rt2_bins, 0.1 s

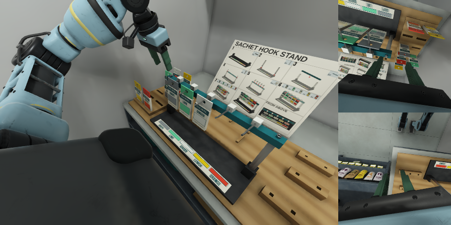R 392 -163 1069, 0 0 -100, -34 94 0, 32. L 458 457 1108, 37 0 -93, 1 100 0, 61. Base. Head 51 41. Camera 174 66 1297, 47 58 -66, 78 -63 0

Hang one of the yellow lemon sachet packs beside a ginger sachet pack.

0 128 128 128 128 128 128 180 124 146 122 128 128 128 103 128 128 128 128 128
